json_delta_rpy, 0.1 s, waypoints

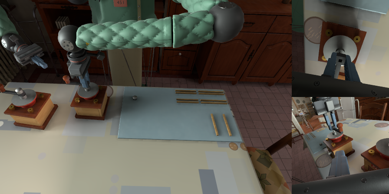R 332 -452 185, 72 65 -22, 67 -74 0, 0. L 489 -269 180, 0 0 -100, 95 -32 0, 19. Base. Camera 1078 -175 716, -63 19 -75, 26 97 3

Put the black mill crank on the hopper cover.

{"right": {"position": {"x": -0.4, "y": 0.1, "z": 0.0}, "rotation": {"roll": -0.1, "pitch": 0.0, "yaw": 0.5}}, "left": {"position": {"x": -0.3, "y": 0.7, "z": -10.0}, "rotation": {"roll": -0.1, "pitch": 0.0, "yaw": 0.5}, "grip": 0.08}, "base": {"forward": 0.0, "left": 0.1, "turn_left": 0.0}}
